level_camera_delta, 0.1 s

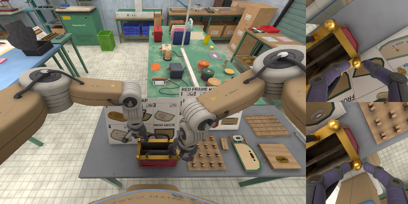R 122 566 174, -1 100 0, 87 0 -50, 23, tips 0 -20 146, 0 19 147. L -71 565 257, 0 100 -1, -87 0 50, 23, tips 0 20 146, 0 -20 147. Base. Head 0 48. Camera 730, 0 74 67, 100 0 0

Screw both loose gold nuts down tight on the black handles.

R500500500500500500492t500504500i500495500 L500500499500501500491t500495500i500505500 B500500500
